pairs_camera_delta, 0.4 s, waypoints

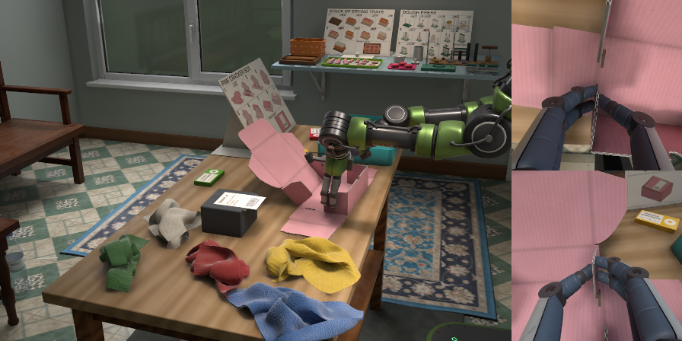R 214 -27 1732, -75 42 51, 39 -35 85, 0, tips 0 -9 144, 12 5 146, -12 5 145. L 201 82 1538, -9 91 41, 37 -35 86, 0, tips 0 6 142, 12 -7 146, -12 -8 145. Base. Camera 1466, -2 -93 -37

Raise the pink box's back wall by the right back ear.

R: position x=+26 y=+23 z=-4 rotation rx=-0.3 ry=-0.1 rz=-0.7 thumb thumb_x=+0 thumb_y=+29 thumb_z=-19 index index_x=+0 index_y=-26 index_z=-15 middle middle_x=+0 middle_y=-21 middle_z=-12 | L: position x=-3 y=+6 z=+1 rotation rx=+0.7 ry=-0.7 rz=+1.0 thumb thumb_x=+0 thumb_y=-26 thumb_z=-16 index index_x=+0 index_y=+24 index_z=-13 middle middle_x=+0 middle_y=+25 middle_z=-12 | base forward=+0 left=+0 turn_left=+0.0
